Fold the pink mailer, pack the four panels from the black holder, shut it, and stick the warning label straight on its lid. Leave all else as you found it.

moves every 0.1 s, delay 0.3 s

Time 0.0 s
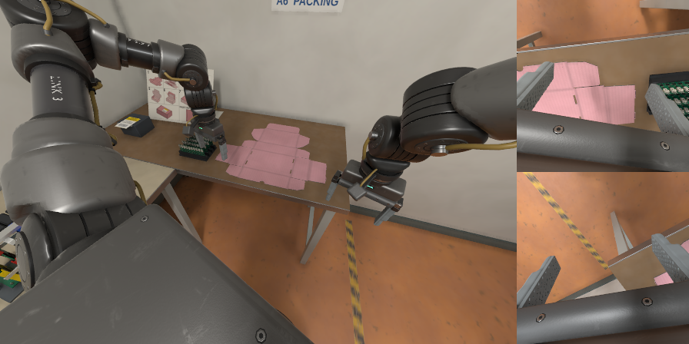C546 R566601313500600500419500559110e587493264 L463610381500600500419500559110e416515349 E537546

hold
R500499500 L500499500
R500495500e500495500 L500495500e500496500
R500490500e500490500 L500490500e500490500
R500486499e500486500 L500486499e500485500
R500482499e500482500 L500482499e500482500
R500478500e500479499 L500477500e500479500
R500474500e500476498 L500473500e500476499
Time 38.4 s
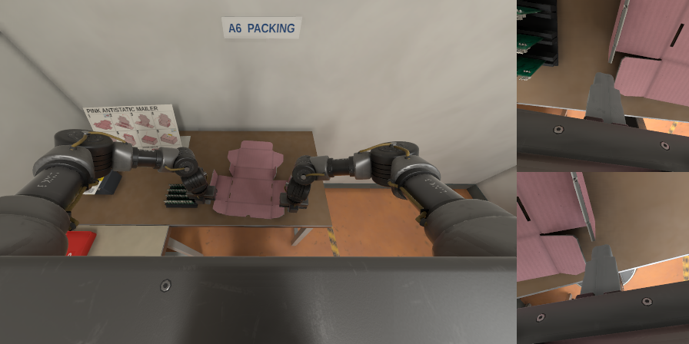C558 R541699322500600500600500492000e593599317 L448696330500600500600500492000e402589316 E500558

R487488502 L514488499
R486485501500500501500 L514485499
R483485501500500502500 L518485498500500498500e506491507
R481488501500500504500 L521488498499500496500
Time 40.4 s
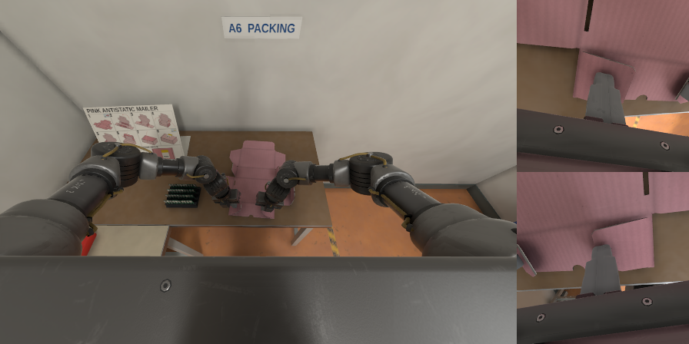C558 R511702324476597502597524492000e582606315 L479702327524597498597476492000e414598315 E500558

R519485497499500494500 L481484501500500505500
R523483497499500494500 L478483500500500505500
R528479493 L472479497
R529476490500500499500 L470477494e472479497
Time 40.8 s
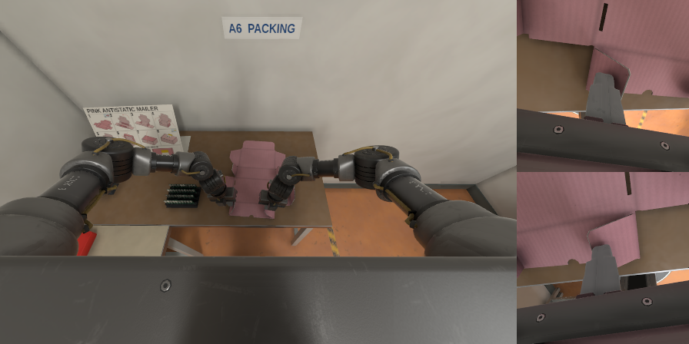C558 R517695324482598501598518492000e586600319 L472695328518598499598482492000e409591317 E500558

R519484491 L480484496
R507494496 L493494498
hold
L500501501
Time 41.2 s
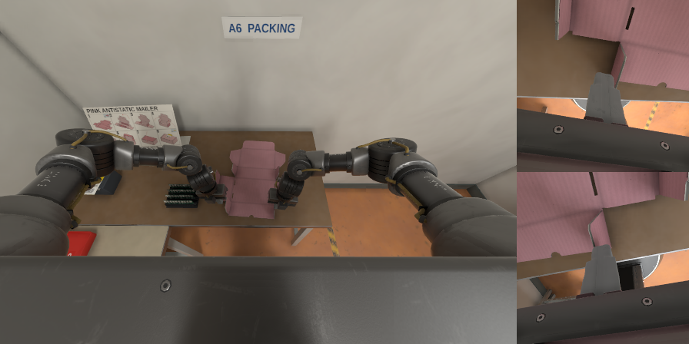C558 R528686321486599501599514492000e596594319 L461686327514599499599486492000e400584316 E500558

hold
hold
L500499498
hold
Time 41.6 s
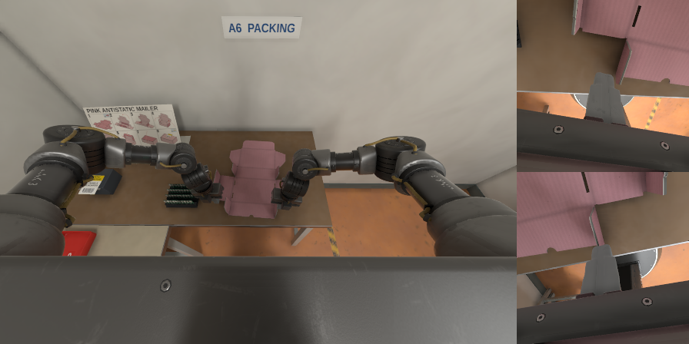C558 R529685320486599501599514492000e596594319 L461685326514599499599486492000e399584316 E500558

L500500499
hold
hold
hold
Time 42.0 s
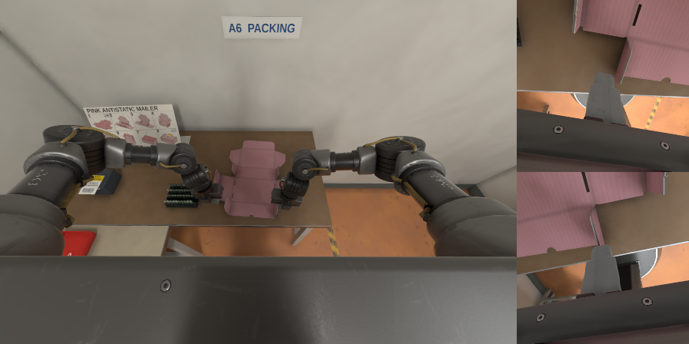C558 R529685321486599501599514492000e596594319 L460685326514599499599486492000e399584316 E500558

R496502486502500495500 L515495520506499504540
R492504475505500491500 L529490540511499507540
R491504476505500491500 L536488547513499507540
R494503484504500493500e470500505 L532491543512499506540
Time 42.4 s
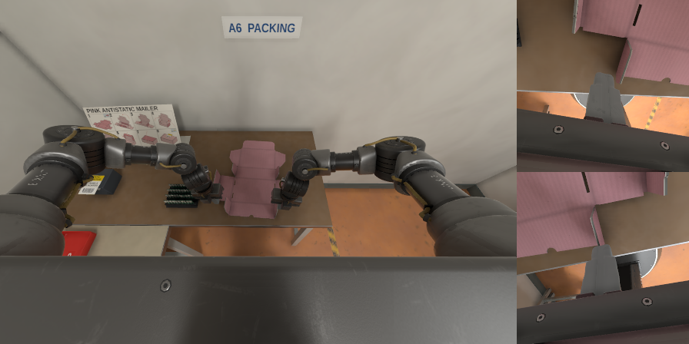C558 R529685320487599501599513492000e594595319 L461685327513599500599487492000e402584318 E500558

R497503491e478494506 L522498533509499505540
R498503494501499497500e485494505 L513505526507499503540
R498503496e491499502 L506515521505499502538
R498504497501500499500 L503522521
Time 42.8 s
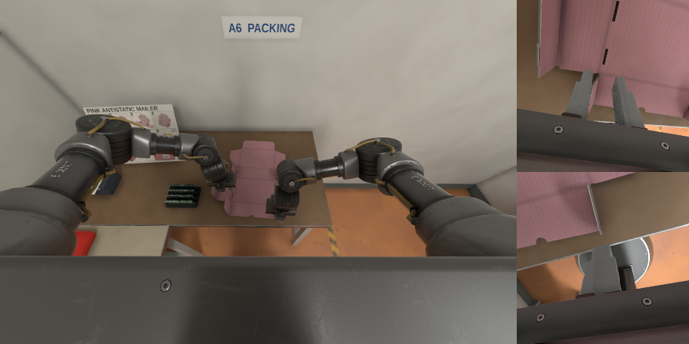C558 R526687312497600507600503492000e583597320 L472682343505599515600496492032e416582324 E500558

R499506499 L500530522502500500500
R500507499500500499500 L499532522503501500500
R501510500 L498526515
R500512501 L497518508
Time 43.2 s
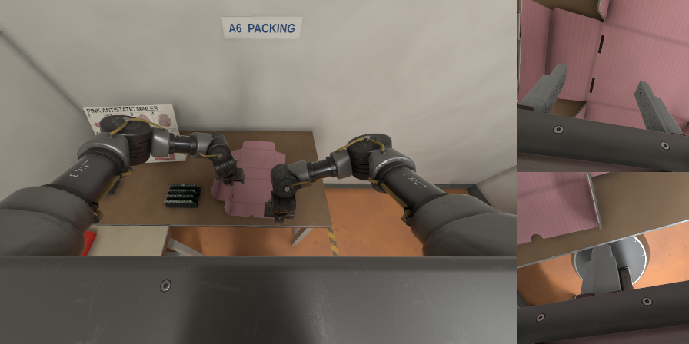C558 R525689310500600509600501493000e579596321 L477688354501598522600500493085e427587324 E500558

R500514502 L496516502
R500515502 L496517501
R501515502 L497517501
R501514503 L498516501
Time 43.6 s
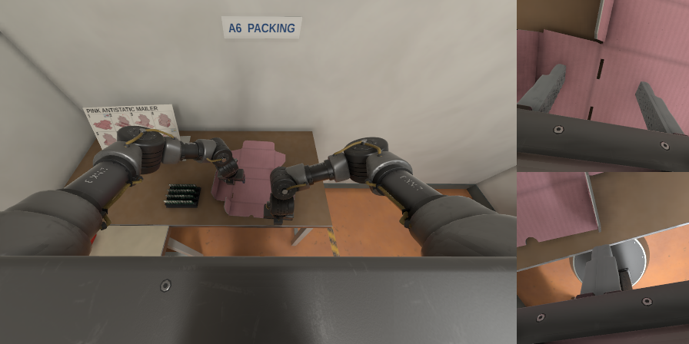C558 R525692310501600508600500493000e578598320 L475698360501597524600501493085e430592322 E500558

R500509504 L499515501
R500503505 L499514501
R500498507 L499514501
R500495510499500500500
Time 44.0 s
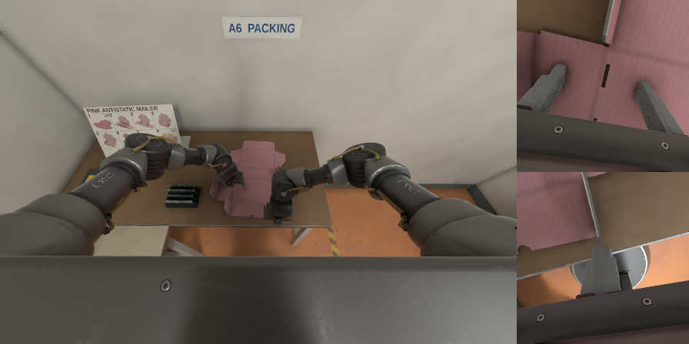C558 R525699311501600508600500493000e578602318 L474705360502597524600500493084e432596321 E500558

R500492513498500500500
R500488514498500501500
R501486518498500500500
R502487522498500500500
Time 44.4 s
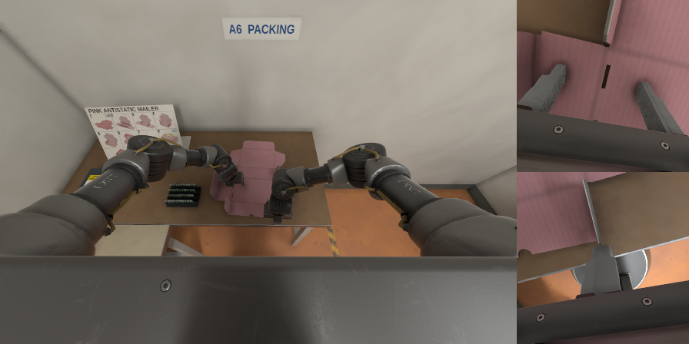C558 R525698314501600508600500493000e578601321 L474705362502597525600500493084e433597322 E500558

R501489526497501500500
R501491528497501500500
R500494529498500500500
R500497530498500500500
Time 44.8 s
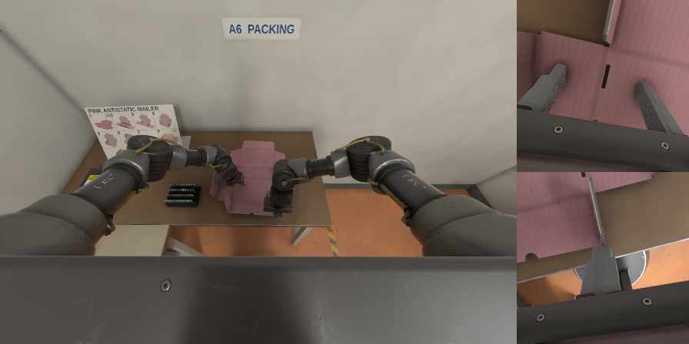C557 R525692320500600504600500494000e580595324 L474705362502597525600500493084e433597322 E500558

R500501530497500500500
R499505529
R499509526498500500500
R500511521498500501500
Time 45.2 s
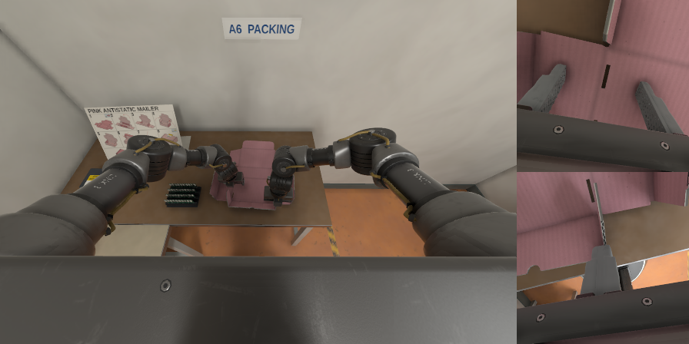C557 R525688329500600500600500493000e578591326 L474705362502597525600500493084e433597322 E500558

R500510513
R500508506
L499514501500500500500
hold
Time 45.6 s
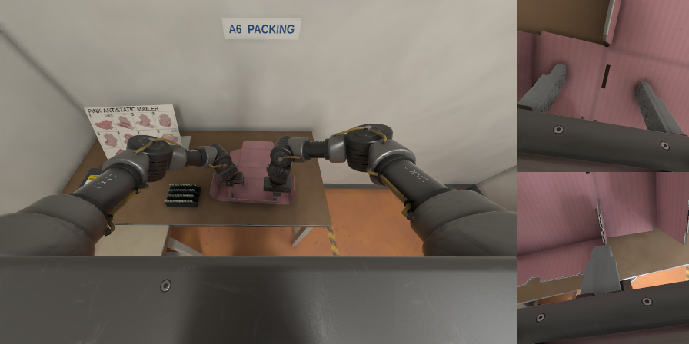C558 R525689338500600497600500493000e576590326 L474705362502597525600500493084e433597322 E500558

hold
R500507503
hold
R500508504
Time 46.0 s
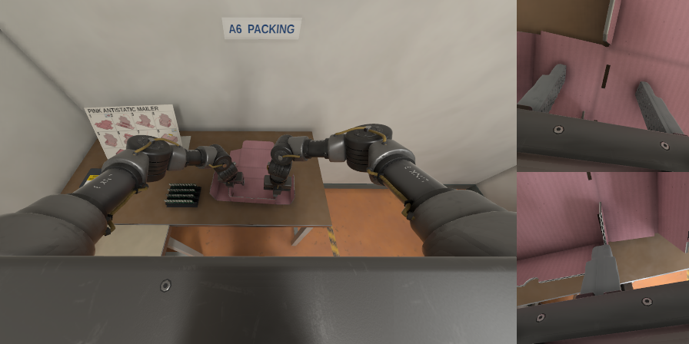C558 R525689338500600498600500493000e576590326 L474705362502597525600500493084e432597322 E500558

R500508504
hold
hold
hold
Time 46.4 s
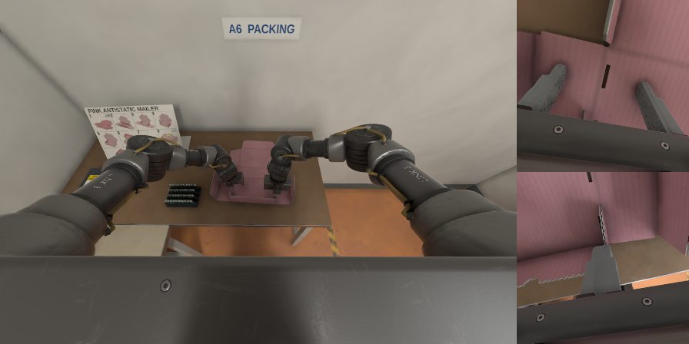C558 R525690339500600497600500493000e576590326 L474705362502597525600500493084e432597322 E500558

L499514501507500500500
L498513502515499499500
L498512501518499499500e487511492
R500505502 L498512501516499499500
R500495503 L498512501509499499500
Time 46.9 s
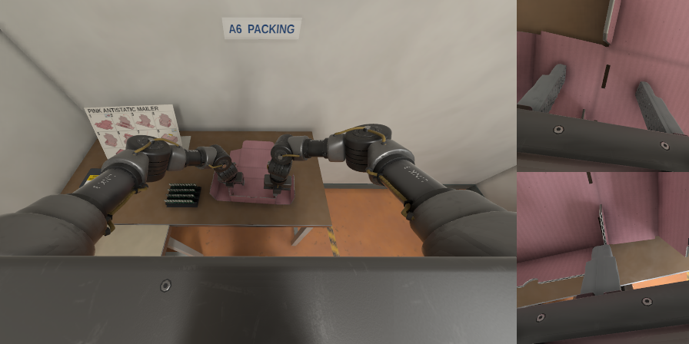C558 R525690339500600497600500493000e575590326 L474705362502596528600500493084e431597322 E500558

R501484506 L498513500504499500500
R500482508501501500500e502485506
R500489511502500499500
R502494526505500499500
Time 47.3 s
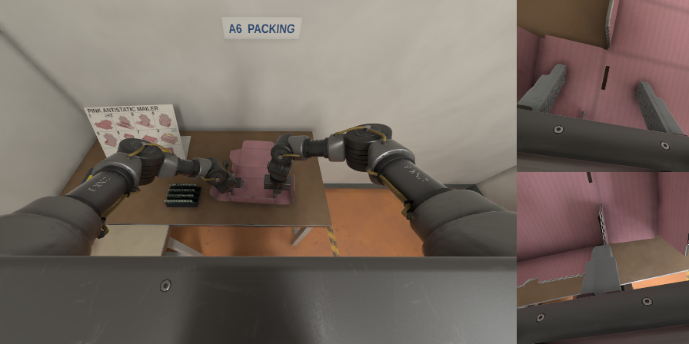C558 R525688339499600497600500493000e577588326 L474704361503588547600500493084e425598319 E500558

R504494544508500499500
R505494557511500499500
R505495561513499499500
R505500558512499499500
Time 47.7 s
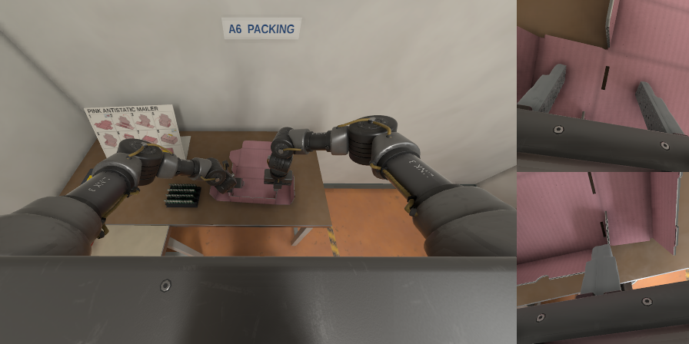C558 R526683347500600503600500493000e576584328 L474705362503588547600500493084e426599320 E500558

R505507553512500499500
R505515557513500499500
R506520560514500499500
R504515542510500500500
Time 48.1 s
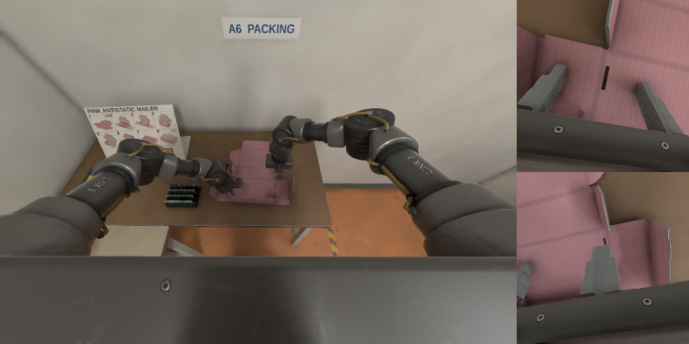C558 R528681370501598519600500494000e570582329 L474705361503588547600500493084e426598319 E500558

R502507518505500500500
R500502503
hold
R499503501
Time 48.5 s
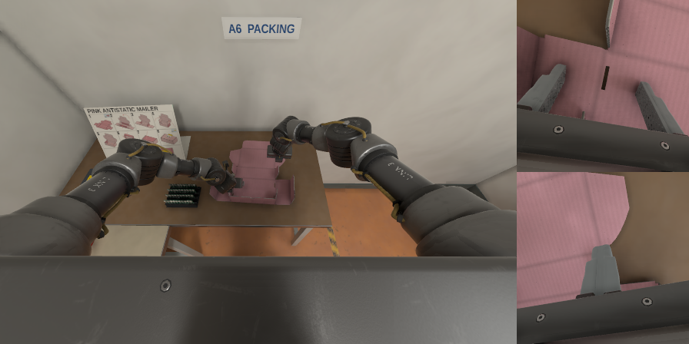C558 R530687388502594533600500494000e562587326 L474705361503588547600500493084e426598319 E500558

R499509502
R500516501
R500520499
R499520499
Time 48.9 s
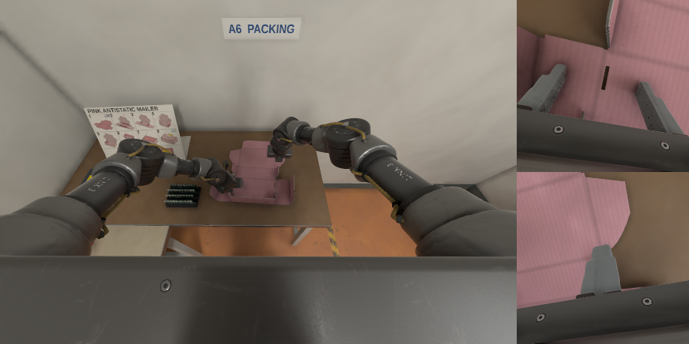C558 R530687388502594534600500494000e562588326 L474705361503588547600500493084e426598319 E500558

R499520500
R500518500
R499512498
R499505497
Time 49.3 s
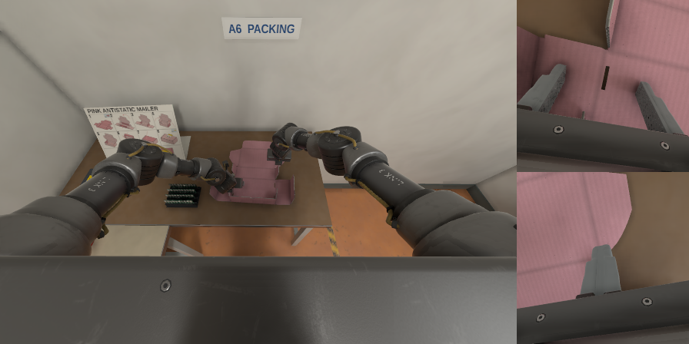C558 R530694387502594534600500494000e558592324 L474705361503588547600500493084e426598319 E500558

R499501496
R499499494500500500500
R499496493501500500500
R499493490
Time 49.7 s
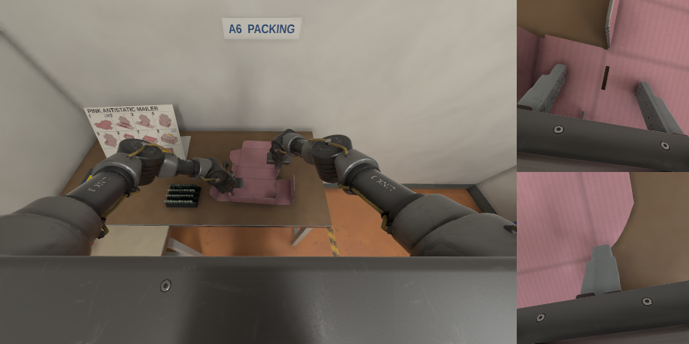C558 R530698386502594535600500494000e557596322 L474705361503588547600500493084e426598319 E500558

R499491488500500500500
R498490486501500500500
R497490484501500500500
R497491483501500500500e514490505
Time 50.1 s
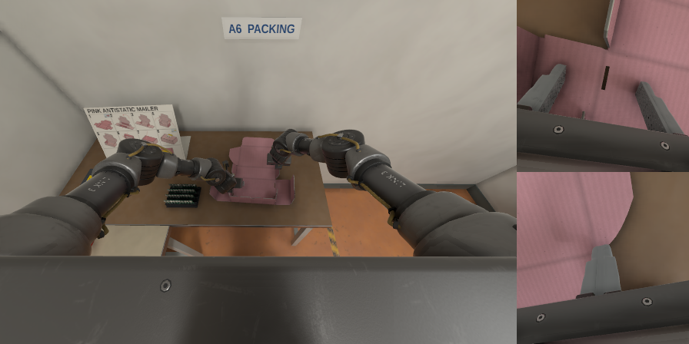C558 R530696384502593537600500494000e563593324 L474705361503588547600500493084e426598319 E500558

R497494480501500499500e512493503
R496496480501500499500e511497501
R495499479502500500500e510500500
R494502479502499500500
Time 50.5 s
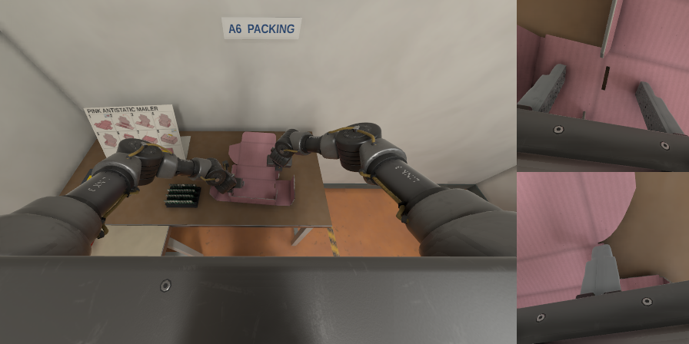C558 R530690378503591541600500493000e572588326 L474705361504588547600500493084e425598319 E500558

R494505479502499500500
R495507480501500500500
R495510481501500501500 L498511500505499500500
R496512483501499501500 L499509501507499500500
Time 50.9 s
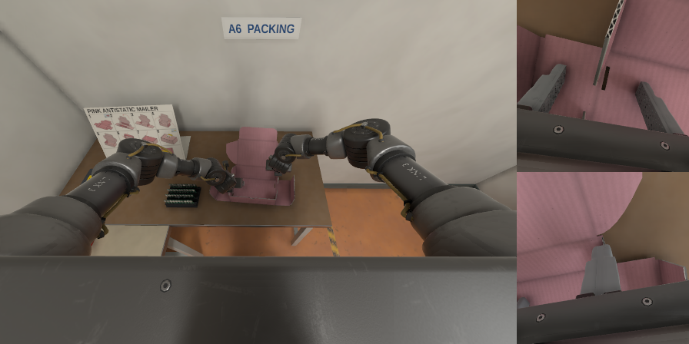C558 R528687371504588546600499493000e575588327 L474705362504588547600500493084e425598320 E500558

R497514484500499500500 L499508502508499500500
R498514488500500500500 L499507502508500499500
R499512494 L500507501
hold
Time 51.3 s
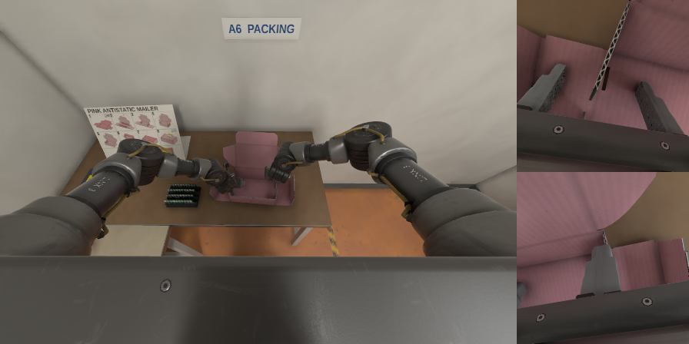C558 R527687363504586550600500493000e577590326 L474704362503587549600500493085e425599319 E500558

R500509503
hold
L499509501505500500460
L499509501505500500460
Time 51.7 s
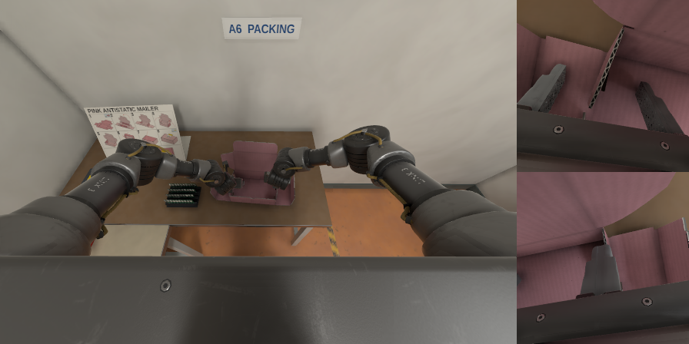C558 R527689360504586551600499493000e577591325 L474703362504586551600500493085e425598320 E500558

L499510501504500500460
L499510501504500499460
L499510501504500499460
L499510501504500500460
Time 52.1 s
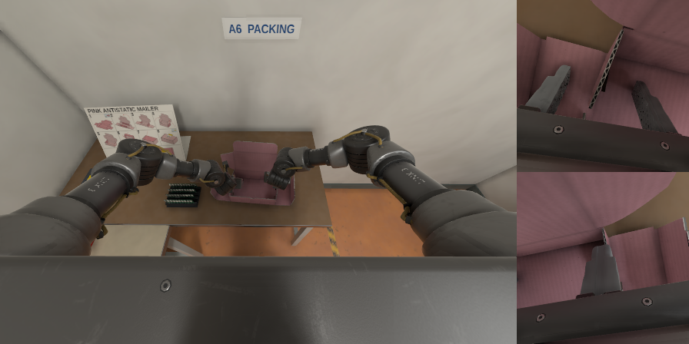C558 R527689360504586551600499493000e576591325 L474703362503586551600501493060e425599320 E500558

L499510501504500500469
hold
hold
hold
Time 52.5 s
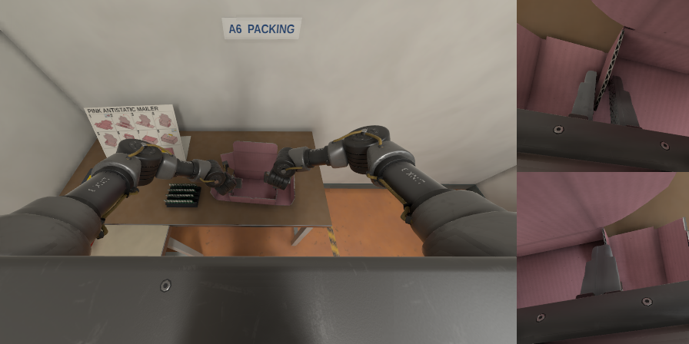C558 R527689360504586551600500493000e577591326 L474704363503586551600501493004e425599320 E500558

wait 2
R501496502499499500540
R502485501499499500540
R502482499499500501540 L498509501
R503486497498500501540
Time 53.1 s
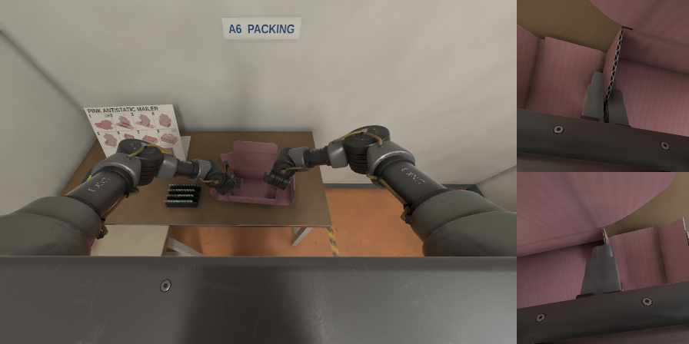C558 R527688360504586550600499493000e577591325 L474703362503586551600500493002e425599319 E500558

R504492495496500501540
R507495492494500501540
R517498481486500504540
R525499471480499506540
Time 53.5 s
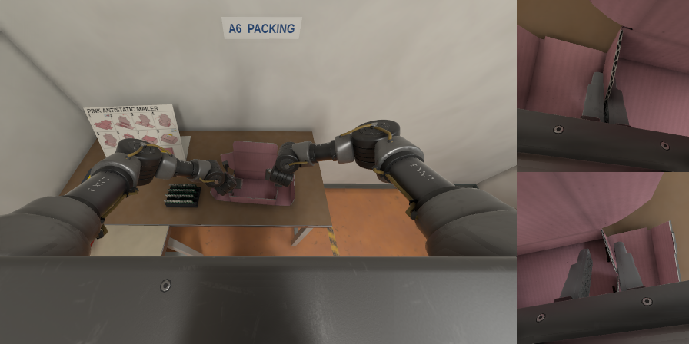C558 R528682358503587549600500494035e580588326 L474703362503586551600500493002e425598319 E500558

R523500475482499505533
R514502484489499504500
R505505492494500503500
R501510496496500502500
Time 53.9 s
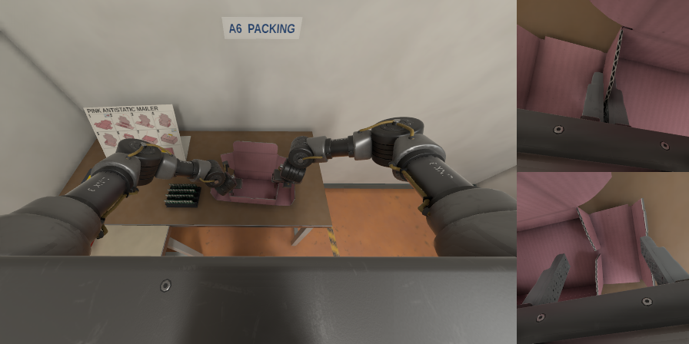C558 R536681348497596528600505494100e593584325 L474703362503586551600500493002e424598319 E500558

R498521499498499503500
R496534501499499504500e499519492
R493548501500499504500e491527490
R491552501500499503500
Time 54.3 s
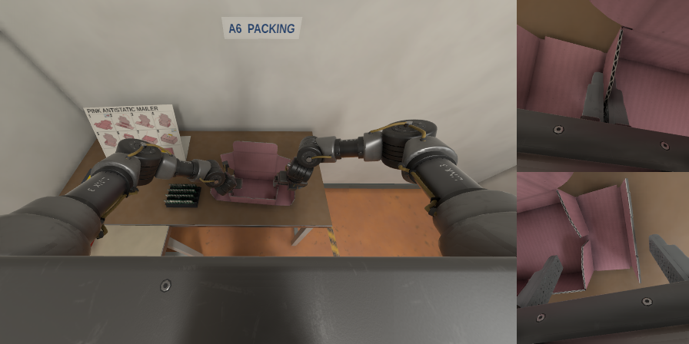C558 R538685346492597522599509494104e597587323 L475703362503586551600500493002e425598319 E500558

R490535501500500503500
R490511502501500503500
R492494502501499504500
R495487500501498506500
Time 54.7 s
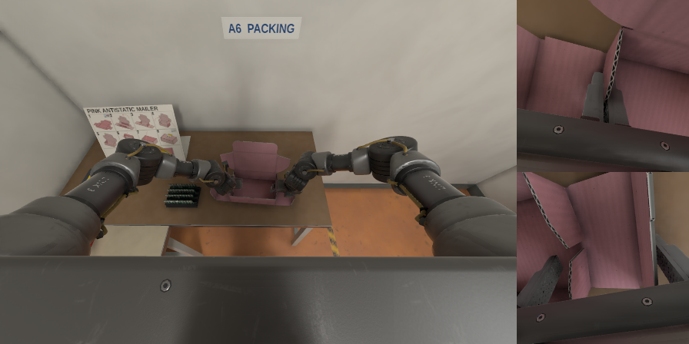C558 R535703345487597521599514495104e592597319 L474703362503586551600500493002e425598319 E500558

R494481500500498510500
R492477500500497514500
R490474501501496518500
R487473500502495522500
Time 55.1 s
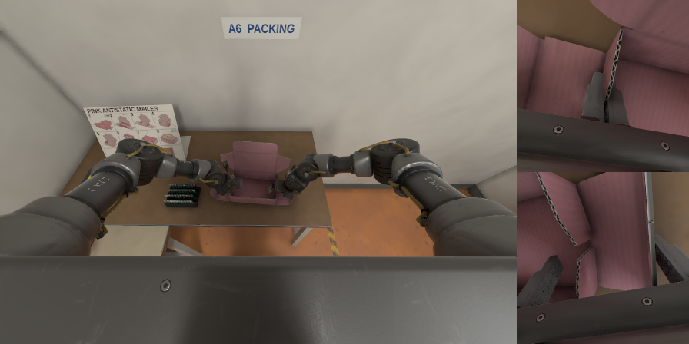C558 R533699346481596523598520497104e595596319 L474703362503586551600500493002e425598319 E500558

R485474500502494528500
R484477500502493533500
R486486501503493536500
R489495501504493533500
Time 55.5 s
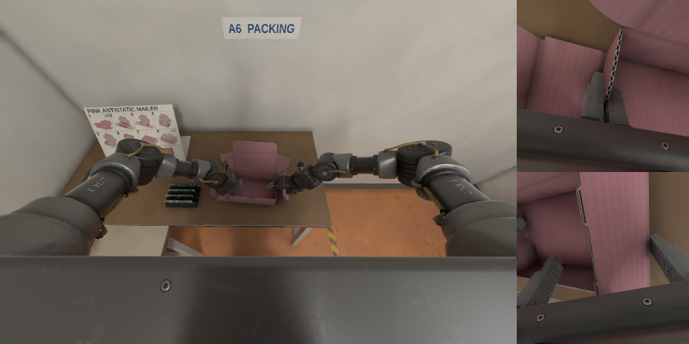C558 R528687345449583521586551504104e613594313 L474703362504586551600500493002e425598319 E500558

R495500500503495521500
R497501501501498509500
R498501501
hold
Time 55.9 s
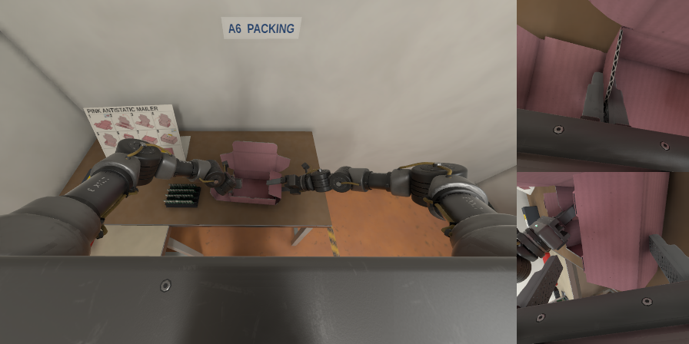C558 R524682345417553518556582514104e618603303 L474703362503586551600500493002e424598319 E500558

R499502501500500500460
R500504502499500499460
R500507503499500498460
R501509504500500497460
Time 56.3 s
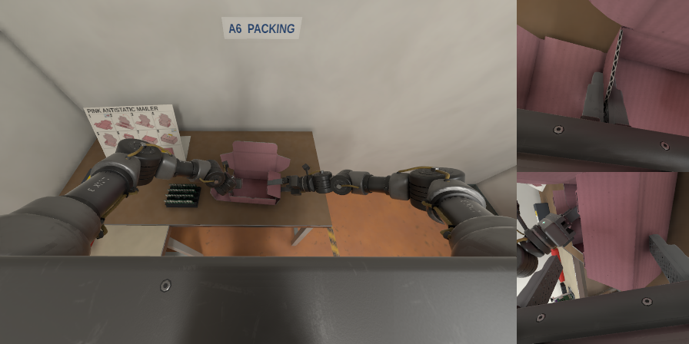C558 R524682345417552518555583514104e619603303 L474703362503586551600500493002e425598319 E500558

R502511504500501497460
R503511504499501497465e495499504
R503510503499501497500
R503508503500500497500
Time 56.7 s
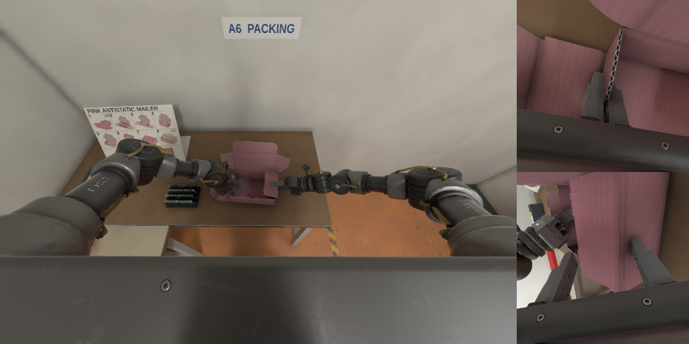C558 R525686346419555518558581513051e617604303 L474703362503586551600500493002e425598319 E500558

R501509503500501494500
R498511506501505481500
R496513509504509466497
R496516514507513456500
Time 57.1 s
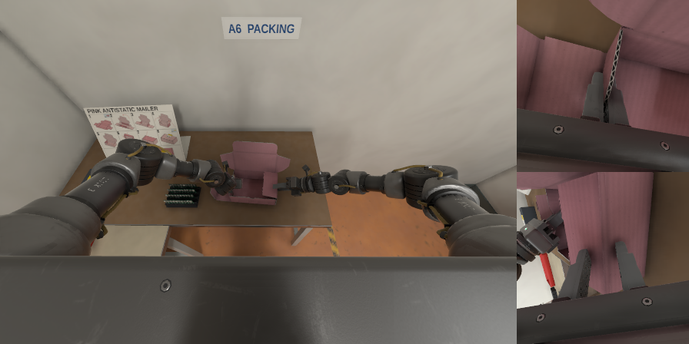C558 R526689346421558519561578513031e616603304 L474704362503586551600500493002e425598319 E500558

R498520517511515453500
R499522521515516457500
R501522521516515465500
R502516515511510479500
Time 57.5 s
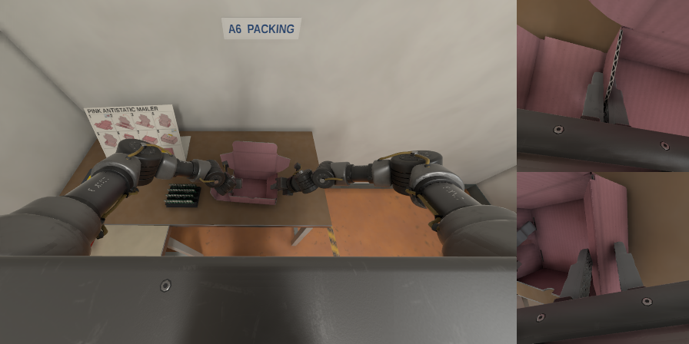C558 R525695350468588535594533504028e600600316 L474704362503586551600500493002e425599319 E500558

R502510508505505491500
hold
hold
hold
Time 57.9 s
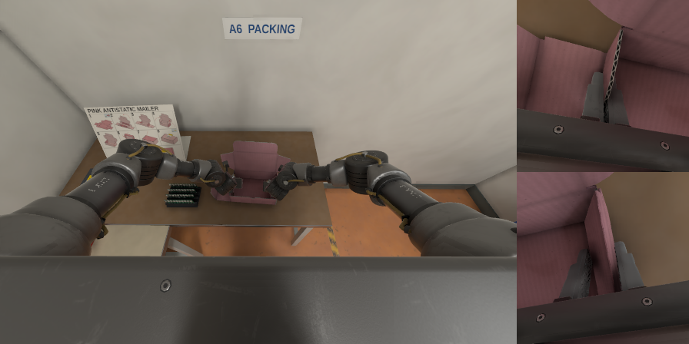C558 R525700355504586551600500493029e580606317 L475704362503586551600500494002e426599319 E500558

R504504504501500500494
R506504505502500499500
R510504505502501497500
R511504505502503495494
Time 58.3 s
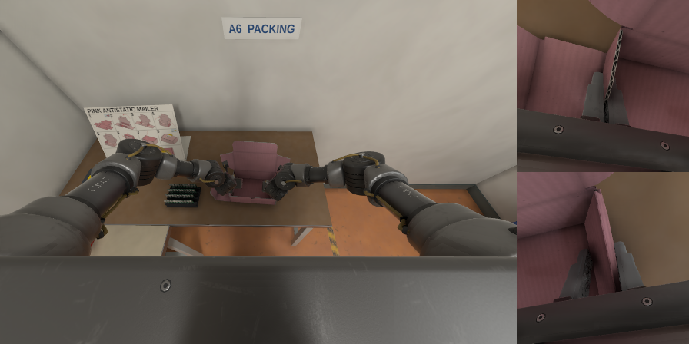C558 R525700355504586551600500492028e579606316 L474704362503586551600500494002e425599319 E500558

R512504505501504493500
R511504505501504492494
R510505505501503493500e488503499
R508506504501503495494e490502499
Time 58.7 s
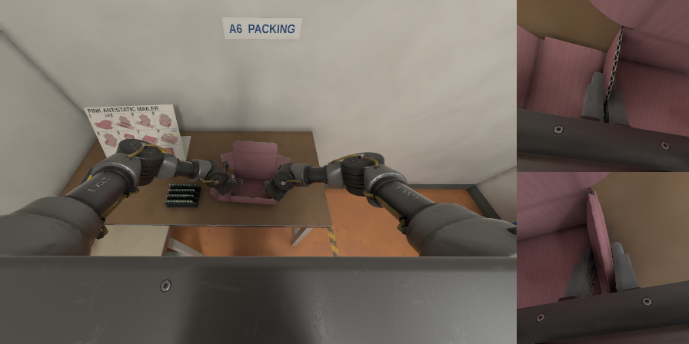C558 R527701355509585551599496490021e578607316 L475704362503586551600500494002e426599319 E500558

R507507504
R506509504
R506509504502501497494
R506509504502501497494
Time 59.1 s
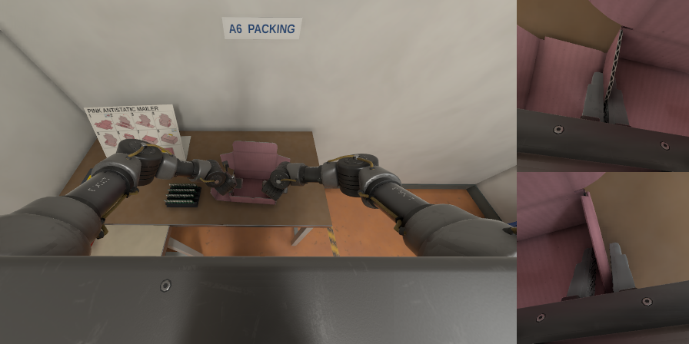C558 R528701356514585551599492487017e575607316 L474704362503586551600500494002e426599319 E500558

R505509504502501498504
hold
R505509504502501497504
hold
